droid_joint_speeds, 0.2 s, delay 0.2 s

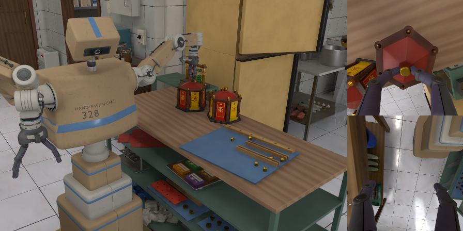R joints -5 139 19 129 -58 38 63, 289 -372 190, 0 0 -100, 0 100 0, 126, tips 0 -74 146, 0 74 147. L joints 27 123 -103 41 -54 74 6, -107 771 189, 0 -1 -100, -91 41 0, 17, tips 0 17 145, 0 -16 145. Torso joints 376. Base. Camera 1324 -718 790, -68 63 -38, 68 73 1

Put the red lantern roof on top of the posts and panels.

[-0.01, 0.01, 0.01, 0.00, 0.00, 0.00, 0.00, 0.00, 0.000, 0.000, 0.000, 0.000, 0.000, 0.000, 0.00, -0.01, 0.00, -0.01, 0.00, 0.01, 0.00, 0.84, 0.000, 0.047, 0.011, 0.000, -0.060, 0.016, 0.000, 0.000, 0.000, 0.00]
